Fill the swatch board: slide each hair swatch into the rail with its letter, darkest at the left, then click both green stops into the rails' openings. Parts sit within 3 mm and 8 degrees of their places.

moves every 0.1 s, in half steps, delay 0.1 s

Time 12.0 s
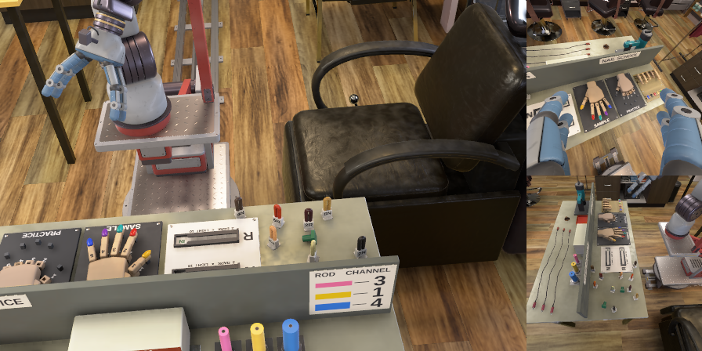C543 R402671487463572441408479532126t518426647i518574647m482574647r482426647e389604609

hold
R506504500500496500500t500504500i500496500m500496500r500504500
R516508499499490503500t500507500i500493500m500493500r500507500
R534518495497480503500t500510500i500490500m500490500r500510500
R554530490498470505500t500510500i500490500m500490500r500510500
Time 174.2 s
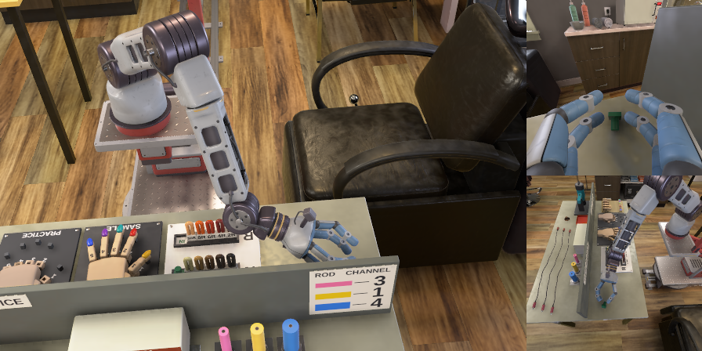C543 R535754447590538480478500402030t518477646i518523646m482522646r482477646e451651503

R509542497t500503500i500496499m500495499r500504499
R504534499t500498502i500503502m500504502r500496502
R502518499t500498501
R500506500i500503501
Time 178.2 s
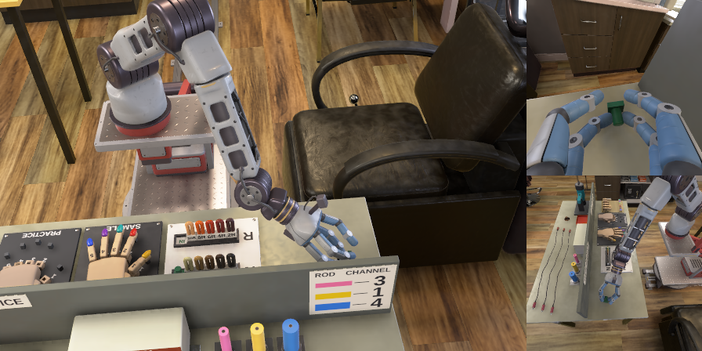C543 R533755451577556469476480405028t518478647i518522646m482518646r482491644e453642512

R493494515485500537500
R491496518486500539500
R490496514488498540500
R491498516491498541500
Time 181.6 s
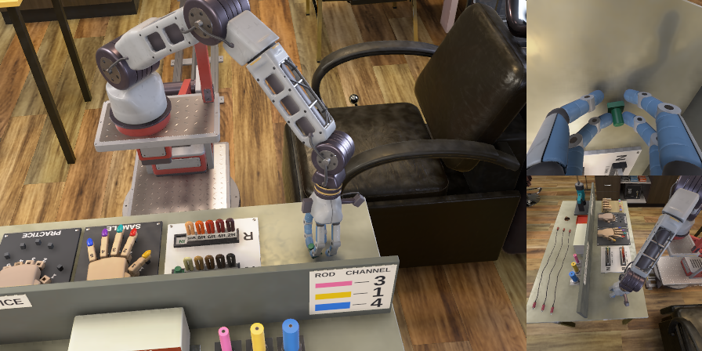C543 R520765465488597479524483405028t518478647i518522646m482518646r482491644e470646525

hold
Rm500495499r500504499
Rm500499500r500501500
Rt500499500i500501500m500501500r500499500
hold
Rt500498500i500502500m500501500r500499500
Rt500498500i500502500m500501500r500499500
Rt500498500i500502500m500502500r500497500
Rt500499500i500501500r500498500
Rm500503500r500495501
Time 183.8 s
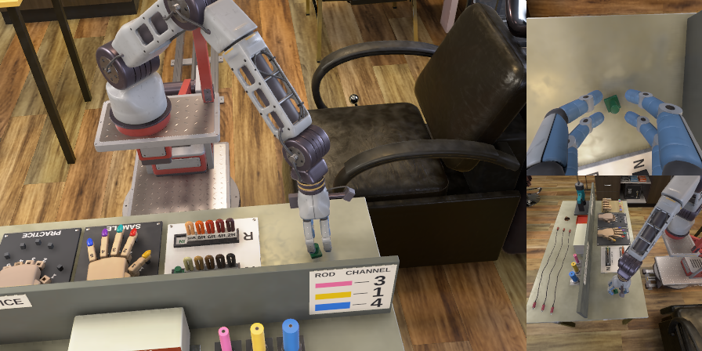C543 R520759464513597482493483402031t518476647i518523647m482523647r482476647e460636525

R495492498499530473500
R495492498499530473500
R495494498498530475500
R496494499496532476500
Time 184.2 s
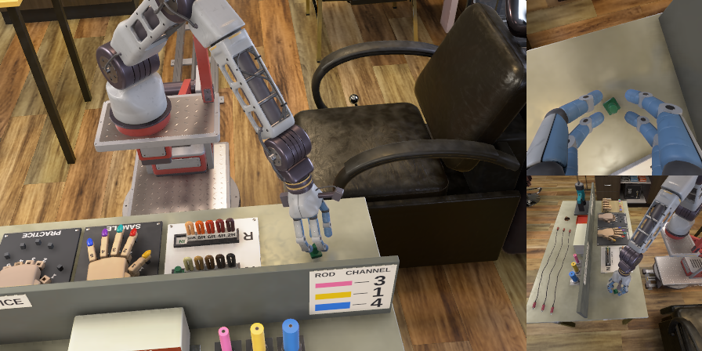C543 R520758463527594477470486406031t518476647i518523647m482523647r482476647e455632525

R496494499497532478500
R496494499495532479500
R496494499495532479500
R496496501493534479500
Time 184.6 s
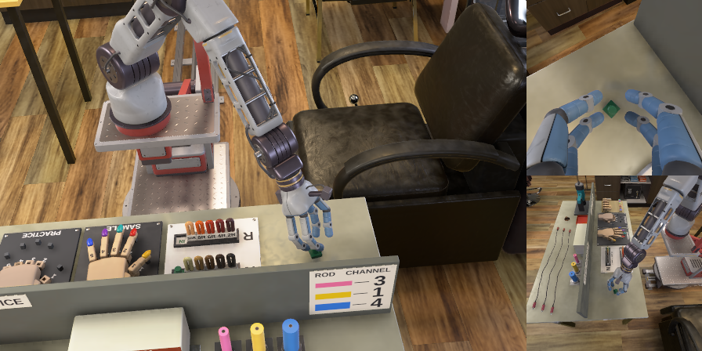C543 R519756462536588468448490415031t518476647i518523647m482523647r482476647e453629527

R496494499491534480500
R496494501489534481500
R494494502488534483500
R497494503488534483500
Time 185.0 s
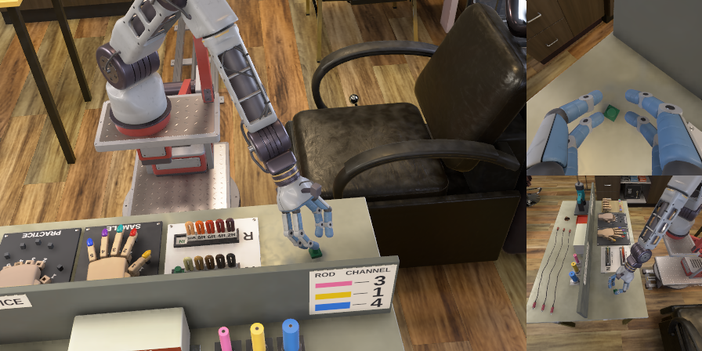C543 R518755462539580454428495431031t518476647i518523647m482523647r482476647e454628530

R497494503487534486500
R499496504485534486500
R498496507483534487500
R501496508483528489500
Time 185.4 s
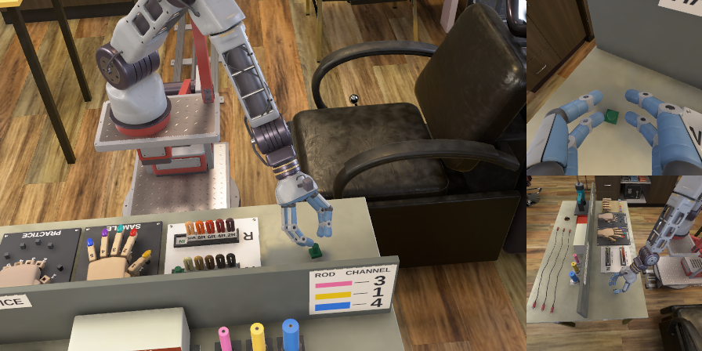C543 R517753462534571438413498450031t518476647i518523647m482523647r482476647e458628533

R506498511489520493500
R508500512494510496500
hold
hold
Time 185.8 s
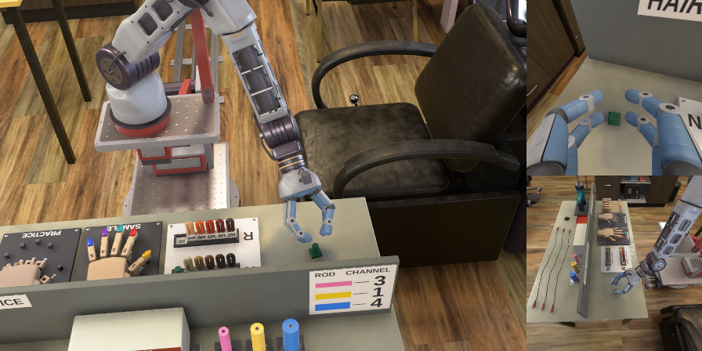C543 R518752464528564428407500464031t518476647i518523647m482523647r482476647e462630536

hold
R502510493t500501500i500499500m500498500r500502500
R504522488t500505498i500493498m500493498r500507498
R503534484t500501500i500499500m500499500r500502500
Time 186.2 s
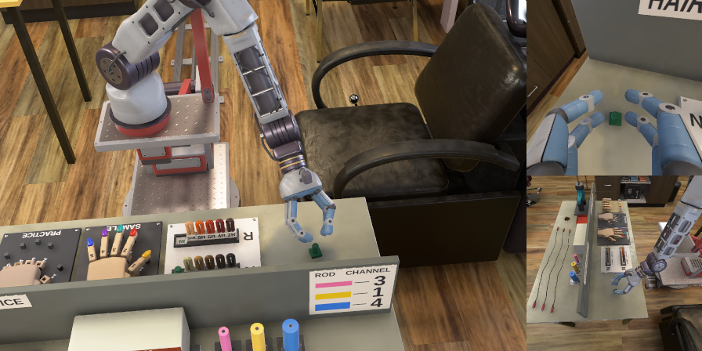C543 R519754464528563428407500464030t518477647i518523646m482523647r482477647e463631536

R502538487500502500500
R501534489
R501526496
R500514500r500499500
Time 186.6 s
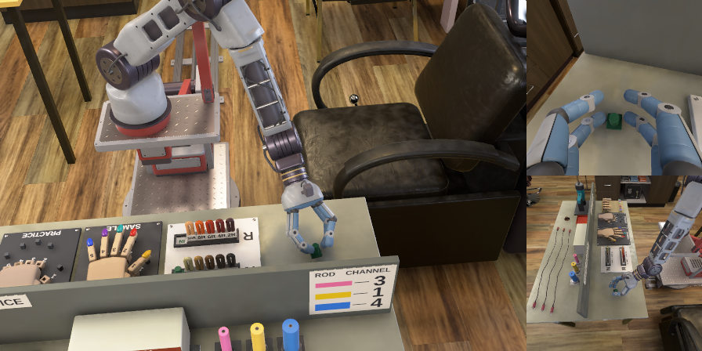C543 R519760461528563428406500465028t518478647i518522646m482522647r482479647e466636532

hold
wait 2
Rm500491499r500510499
Rm500488497r500512497
Rm500488497r500512497
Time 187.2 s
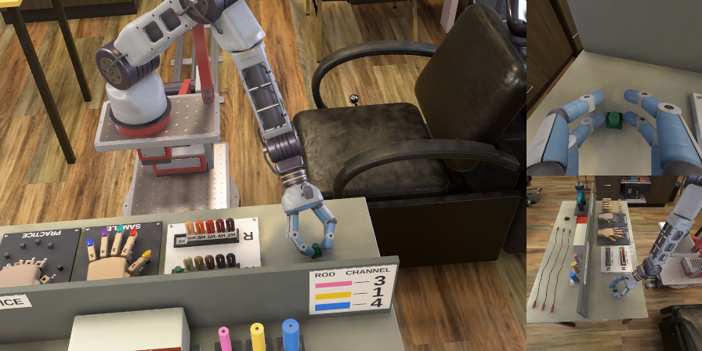C543 R519762461528563428406500465028t518478647i518522646m482521647r482479646e467637532

Rm500488496r500512496
Rm500488495r500513495
Rm500487495
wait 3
R500478500
R500454500500498500500
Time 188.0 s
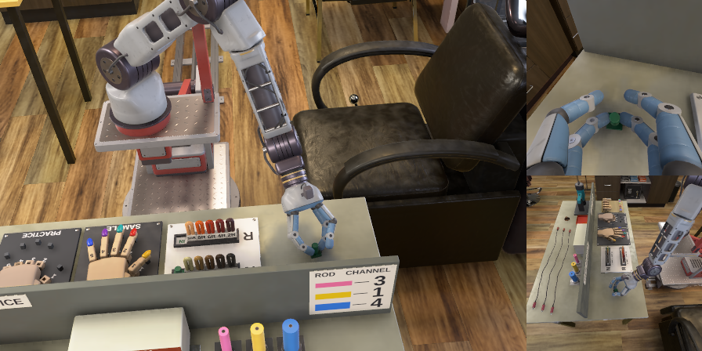C543 R519762461528563428407500465028t518478647i518522646m482514645r482487645e467637532

R498420501500492500500
R491402499500484500500
R473398503500474500500
R453416506500466500500
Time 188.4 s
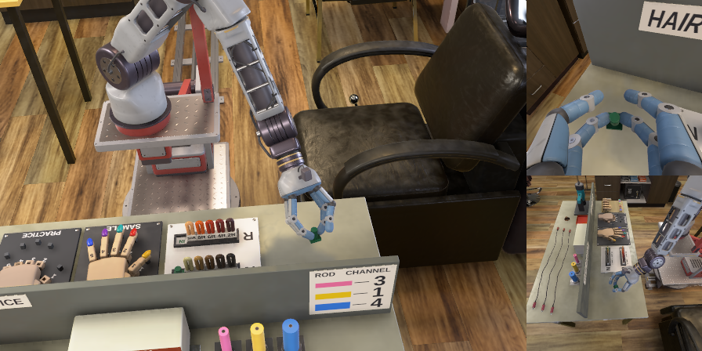C543 R518745461533563430410500457028t518478647i518522646m482514645r482487645e459628536

R435444508500462500500
R427470508500464500500
R421490510500466500500
R422496512500466500500
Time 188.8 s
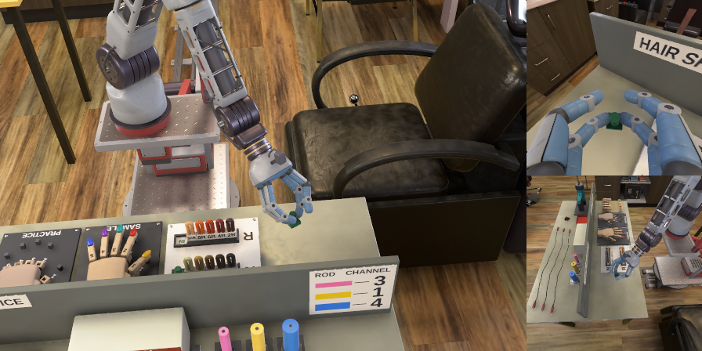C543 R505735463549563440423500437029t518478647i518522646m482514645r482487645e441616539

R417500512500466500500
R413500513500464500500
R407500513501460502500
R403500514501458502500
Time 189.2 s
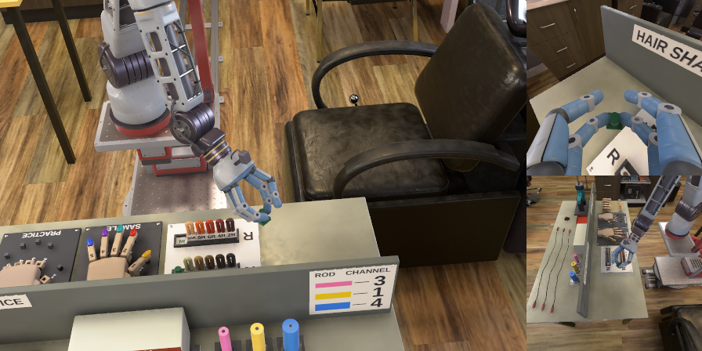C543 R488734466562563453440499420029t518478647i518522646m482514645r482487645e428613536

R402500515500456500500
R400502516502456499500
R400502516502458499500
R401502513500458500500
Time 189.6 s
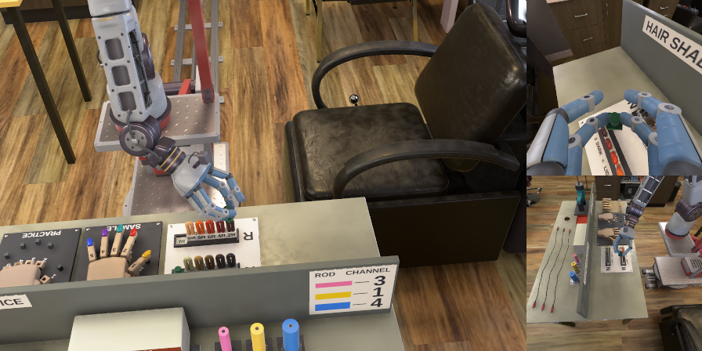C543 R468734469573563473465499406029t518478647i518522646m482514645r482487645e414612531

R401504513500456500500
R400510511500456500500
R410530510500458500500
R425554509498458501500
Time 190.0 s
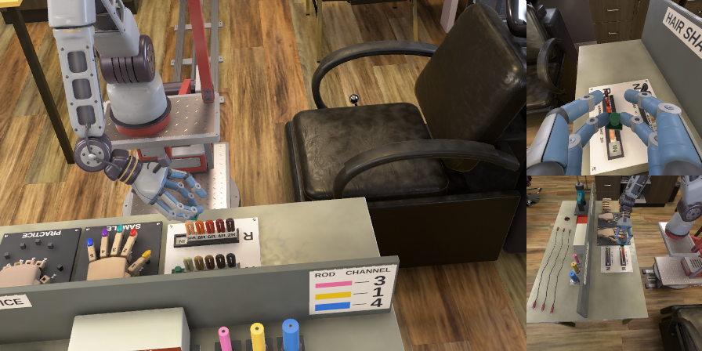C543 R447736473577563494493499400029t518478647i518522646m482514645r482487645e401614525

R451576504498466501500
R475582502500478500500
R494570500
R498550501
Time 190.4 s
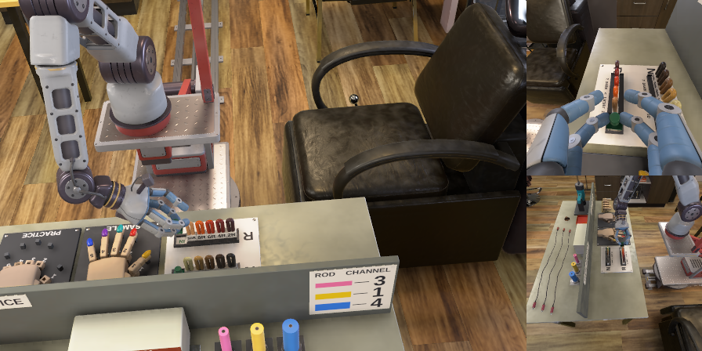C543 R439751474577563510514499401029t518478647i518522646m482514645r482487645e395625511

R500526500
hold
hold
hold
hold
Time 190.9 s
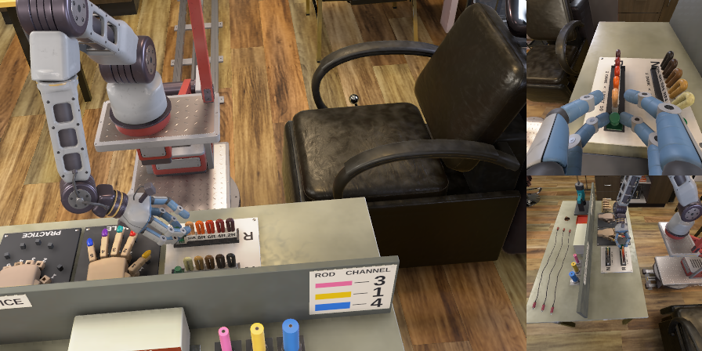C543 R438756474577563510514499401029t518478647i518522646m482514645r482487645e394629506

R504502501500498500500
R507506502
R504510501
R500510500
R500510500
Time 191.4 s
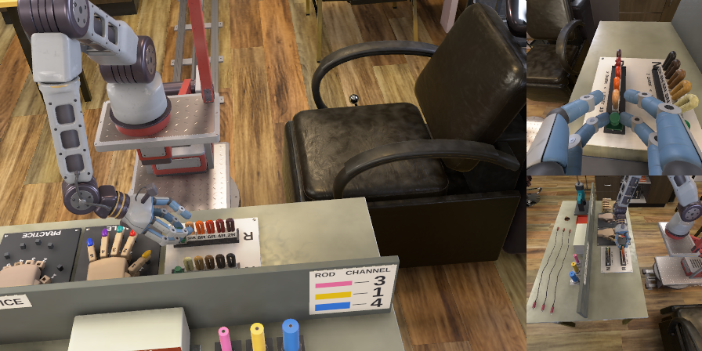C543 R439757474577563511515499401029t518478647i518522646m482514645r482487645e395630505

R500510500
R500510500
R500510500
hold
